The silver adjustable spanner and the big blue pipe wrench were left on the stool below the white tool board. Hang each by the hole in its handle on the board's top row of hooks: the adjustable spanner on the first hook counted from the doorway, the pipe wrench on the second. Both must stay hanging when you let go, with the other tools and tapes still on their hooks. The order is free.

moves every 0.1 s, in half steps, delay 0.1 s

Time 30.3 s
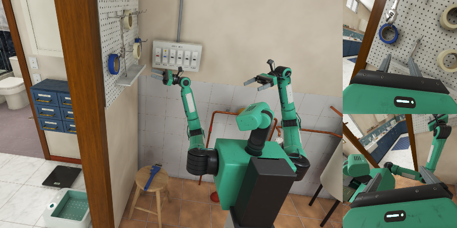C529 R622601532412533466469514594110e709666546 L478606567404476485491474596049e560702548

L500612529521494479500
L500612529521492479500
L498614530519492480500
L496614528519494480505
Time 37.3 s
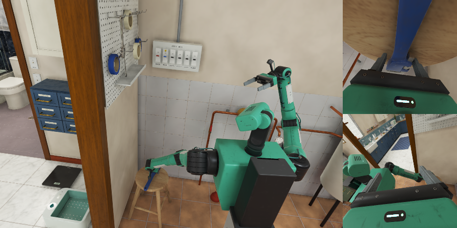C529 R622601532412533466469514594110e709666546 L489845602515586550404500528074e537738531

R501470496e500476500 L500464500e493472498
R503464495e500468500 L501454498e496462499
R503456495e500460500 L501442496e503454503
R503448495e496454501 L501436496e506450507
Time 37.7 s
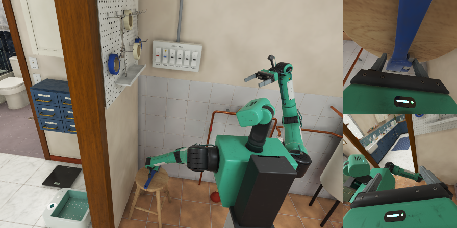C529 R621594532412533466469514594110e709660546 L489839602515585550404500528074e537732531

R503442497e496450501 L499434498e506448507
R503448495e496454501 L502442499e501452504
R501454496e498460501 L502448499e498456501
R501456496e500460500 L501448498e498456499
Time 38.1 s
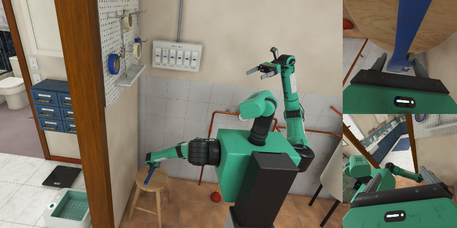C529 R621583532412533466469514594110e709649546 L489827602515585550404500529074e539722532

R503456495e500460500 L501448496e496456499
R505454495e500460500 L501448496e496456499
R503454497e498458501 L501448498e496456499
R503452497e498458501 L501446498e496454501
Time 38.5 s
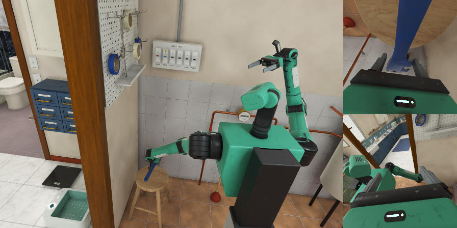C529 R621574532412533466469514594110e709640546 L489817602515585550404500529074e539712532

R501452496e498458501 L501446498e496454501
R503452495e498458501 L501446498e496454501
R503456495e500462500 L501450498e493458498
R503452495e500458500 L499446498e496456499
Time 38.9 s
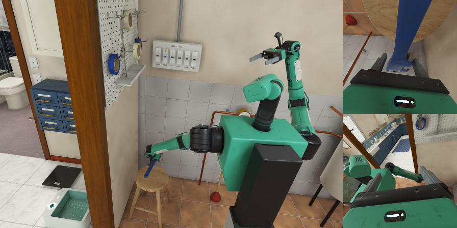C529 R621564532412533466469514594110e709630546 L489808602515585550404500529074e539702532

R503456495e500460500 L501448496e496458499
R503454495e498458501 L501446496e498454501
R503454497e498460501 L501448496e496456499
R503454495e498458501 L501446498e494456500
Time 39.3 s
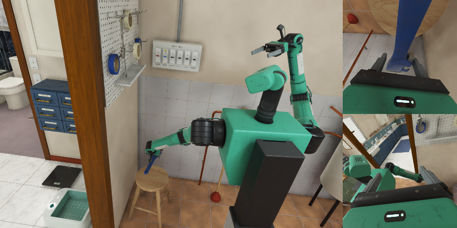C529 R621555532412533466469514594110e709620546 L489799602515585550404500529074e539693532

R503452495e498458501 L501446498e496454501
R503454495e498458501 L501448498e496456501
R503456495e498462501 L501450498e496458499
R503456495e498460501 L501450496e496458499
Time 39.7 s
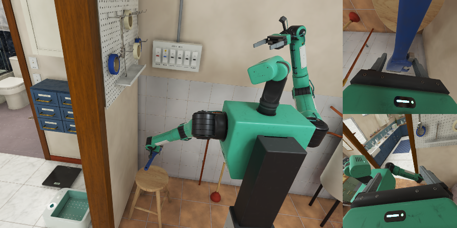C529 R621545532412533466469514594110e709611546 L489789602515585550404500529074e539683532

R503458495e500462500 L501450496e493458498
R503464495e502468501 L501458498e486462494
R503474495e501478502 L501468498e486470494
R503484497e500488500 L501478496e489486497
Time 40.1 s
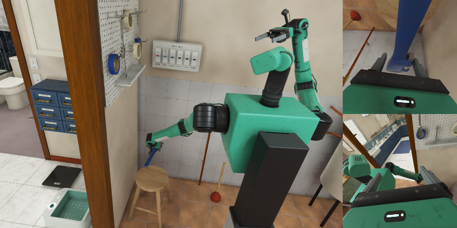C529 R621537532412533466469514594110e709602546 L489781602515585550404500529074e538674531

hold
hold
R503496495 L501490498
L501488498500500500500
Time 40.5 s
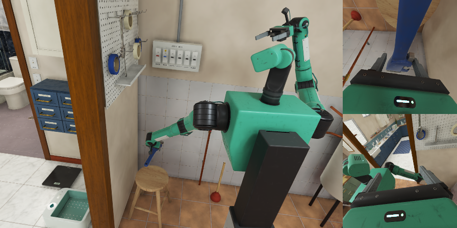C529 R621536532412533466469514594110e709600546 L489780602515585550404500529074e537672531

hold
L501488498
L503476503498502501500
L505458511496506501500
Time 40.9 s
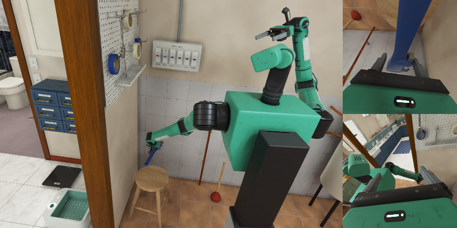C529 R621535532412533466469514594110e709600546 L489779602515585550404500529074e538672531

L508436523492510502500
L513420530490512503500
L514404535488514503500
L517396537486516502500
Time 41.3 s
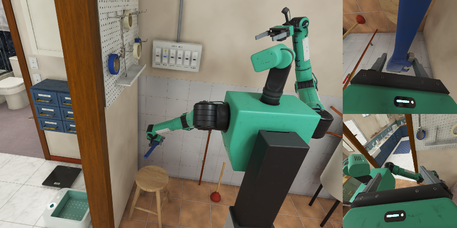C529 R621535532412533466469514594110e709600546 L491766608517589543407501535074e542666536

L519390536487516504500
L518388534487516504500
L522388533487516504500
L523388529487514506500
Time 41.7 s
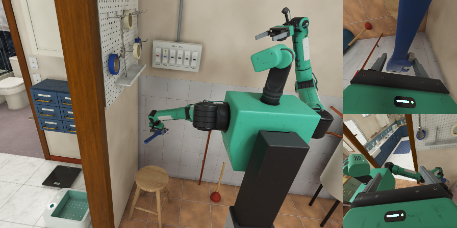C529 R621535532412533466469514594110e709600546 L494745616519593532411503546074e547654543

L526388526487514506500
L525386524487514506500
L527386522487512506500
L528386519490512507500
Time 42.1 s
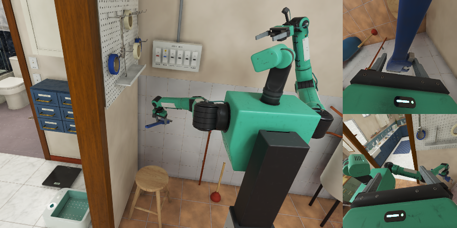C529 R621535532412533466469514594110e709600546 L499723622518596521416504554074e552643547

L528384517490512507500
L527384515490512507500
L522382512490510507500
L519380509492510508500
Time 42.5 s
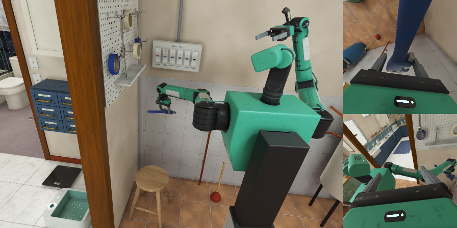C529 R621535532412533466469514594110e709600546 L505700626514598512420504560074e558631550

L510380506494508508500
L505380505496506507500e496454507
L499380502498504507500
L494380502498504509500
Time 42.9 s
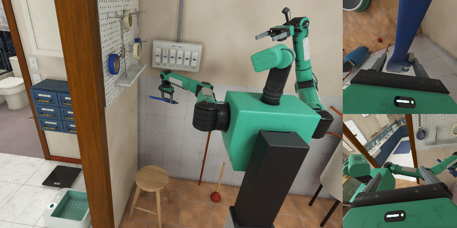C529 R622535532412533466469514594110e709600546 L507676628509599507423502564074e561621551

L492378500500504508500
L493380498500504508500
L495380495502504508500
L496380495505504509500
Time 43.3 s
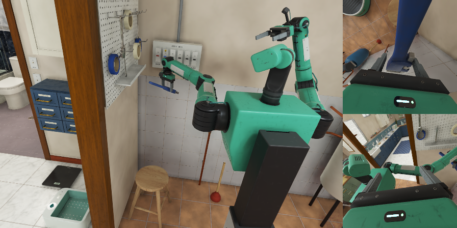C529 R621535532412533466469514594110e709600546 L505652629503600507425498566074e561610552

L496380495505502509500
L496380493505502509500
L493380491507504510500
L495380491509504510500
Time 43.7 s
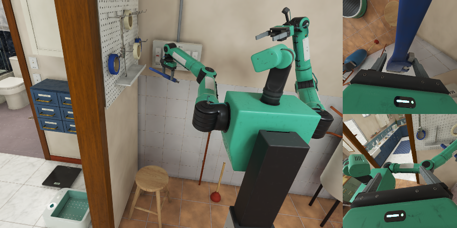C529 R622535532412533466469514594110e709600546 L504628628497599510427491568074e561598551

L497382488509504510500
L496380487509504510500
L496380485512504511500
L495380481512504511500
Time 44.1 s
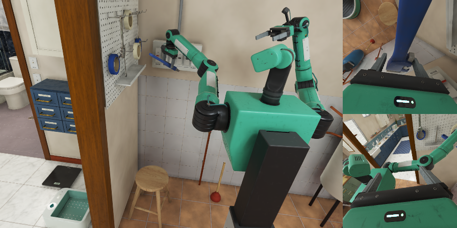C529 R622535532412533466469514594110e709600546 L503604627491598517430482569074e560586549

L496382478512504511500
L497382476512506511500
L497382474512506513500
L496382472512506513500
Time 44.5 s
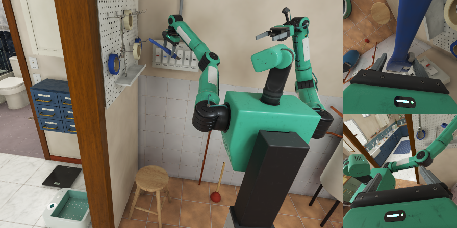C529 R621535532412533466469514594110e709600546 L502581623484595525435471570074e560575545

L495384468514506513500
L496382464514504513500
L497384461512504513500
L499388459512506511500
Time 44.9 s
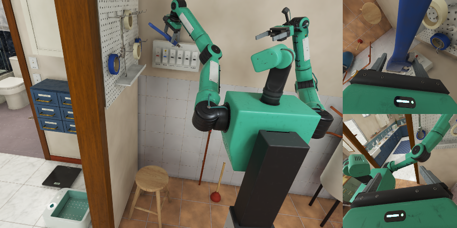C529 R621535532412533466469514594110e709600546 L500557617477591534440459569074e559564540

L496392457512506511500
L490398457512506511500
L472416460511504509500
L455442465508504508500
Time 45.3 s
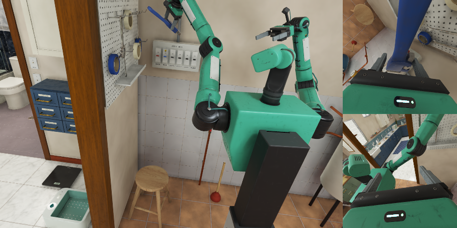C529 R622535532412533466469514594110e709600546 L499536610472586542447449568074e557553534

L437472476
L435494485
L445504490
L464500491
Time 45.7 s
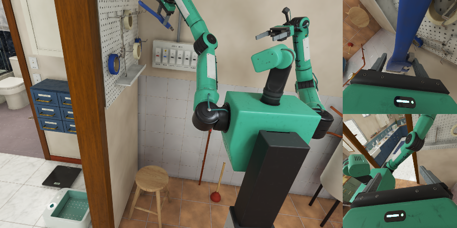C529 R621535532412533466469514594110e709600546 L486532606470584545449446567074e549549531

L487494491
hold
hold
hold
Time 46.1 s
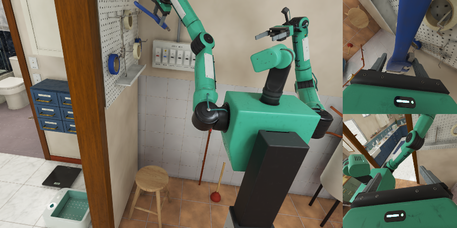C529 R621535532412533466469514594110e709600546 L482532606470584545449446567074e545549531

hold
hold
L502496493
L504494491
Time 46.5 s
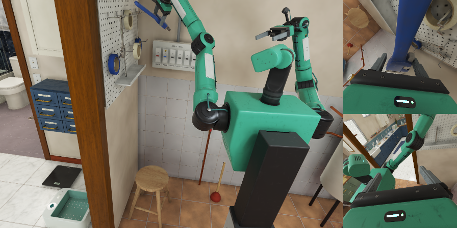C529 R621535532412533466469514594110e709600546 L482532606470584545449446567074e546549531

hold
hold
hold
L503496495
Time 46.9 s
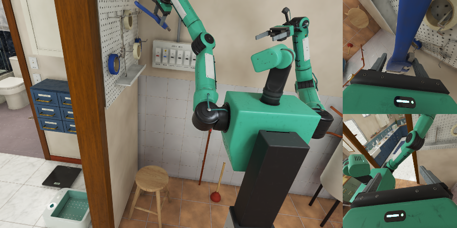C529 R621535532412533466469514594110e709600546 L482532605470584545449446567074e546549531

L495508497501500502500
L488520501
L485526504
L487524504
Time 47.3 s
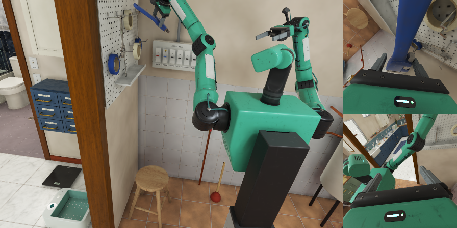C529 R621535532412533466469514594110e709600546 L480536607470584545449446567074e547551532

L490516501
L495508497501500502500
L496504493
L496502493
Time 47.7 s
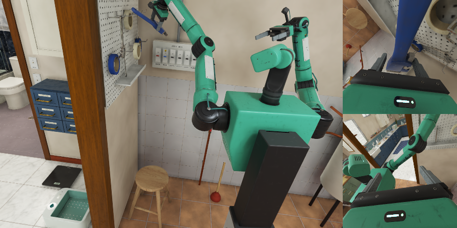C529 R621535532412533466469514594110e709600546 L478541608470584545449446567074e547554535

L494506493
L490510494
L487512497501500502500e491520513
L488514495499500504500e496522514
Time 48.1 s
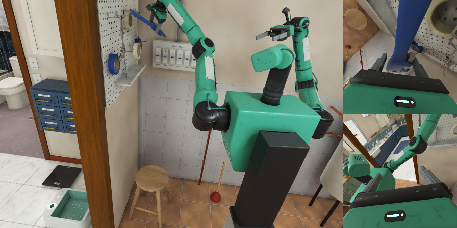C529 R621535532412533466469514594110e709600546 L476544608470584545449445567074e548555536

L490520488496504509500
L496524478492508515500
L500526471489512520500
L501530466486514523500
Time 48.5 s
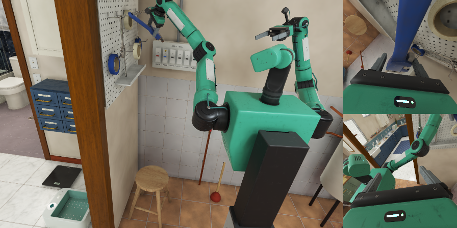C529 R621535532412533466469514594110e709600546 L473550606465583543456445571074e550560539

L501534466484514523500
L497534466484514523500
L490532463481514522500
L484530457479514521500
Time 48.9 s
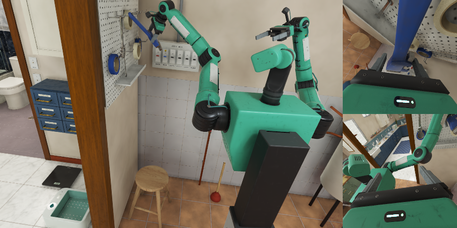C529 R622535532412533466469514594110e709600546 L472558600456581538473447581074e559569543

L483526453479512521500
L483526453479512521500
L481524454479512521500
L481522454479512521500
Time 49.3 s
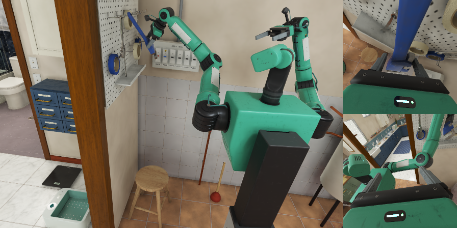C529 R621535532412533466469514594110e709600546 L468566592448580530488459590074e563576545

L481522454479512521500
L481524454479512521500
L476520453476510519500
L470516454474508520500
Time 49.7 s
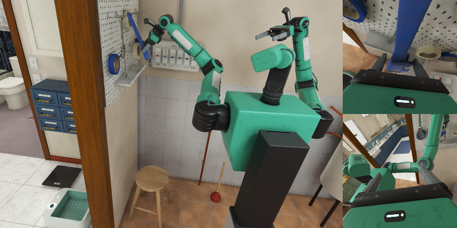C529 R621535531412533466469514594110e709600546 L463572583439576523501472596074e567584547

L466514453475506522500
L464514454477506521500
L460510455477506521500
L459506458479506522500
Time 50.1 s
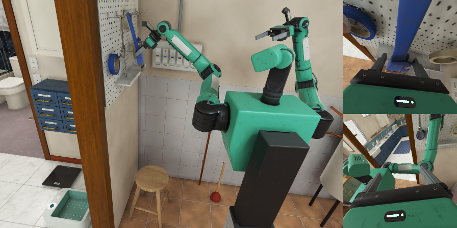C529 R621535532412533466469514594110e709600546 L455577574429570513509491599074e566592549

L464504462485504519500
L473500472488502516500
L487494485
hold
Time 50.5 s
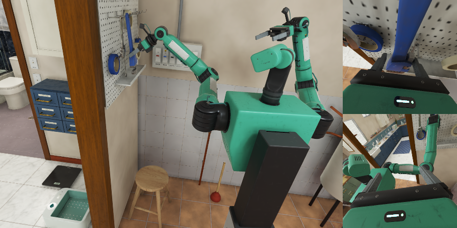C529 R621535532412533466469514594110e709600546 L447579568422562507512504599074e564598550

hold
hold
L503494495
L503494495
hold
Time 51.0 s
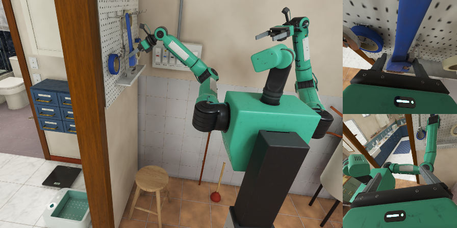C529 R621535532412533466469514594110e709600546 L447579568422562507512504599074e564599551

hold
hold
L505494495
L503500495500500500516
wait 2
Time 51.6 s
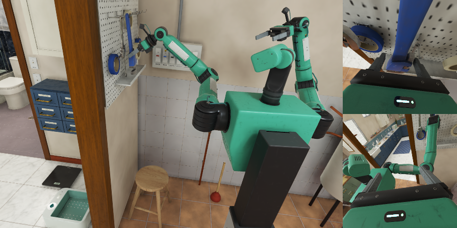C529 R621535532412533466469514594110e709600546 L447579568422562507512504599089e564599551

L501502498
L501502498
L512502497
L527502494
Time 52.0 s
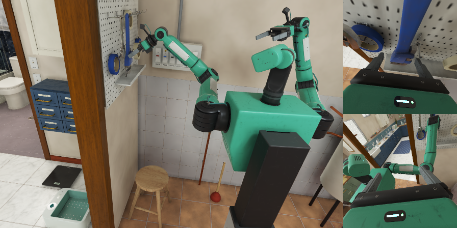C529 R622535532412533466469514594110e709600546 L448579568422562507512504599090e564599551

L546502493e534524497
L556500491e527546499
L562502491e513560501
Re496504501 L562506491e506568500
